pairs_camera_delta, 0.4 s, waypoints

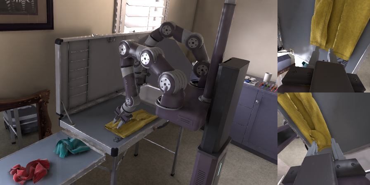R -29 9 1615, -10 92 38, -60 -36 72, 44. L -128 187 1462, -43 66 62, 66 70 -28, 29. Base. Camera 1580, 11 -92 -37

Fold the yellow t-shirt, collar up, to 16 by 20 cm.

R: position x=-36 y=+15 z=-24 rotation rx=-1.5 ry=+12.5 rz=+5.3 | L: position x=+14 y=-16 z=-14 rotation rx=+4.6 ry=-9.3 rz=-7.0 grip=+6 | base forward=+0 left=+0 turn_left=+0.0
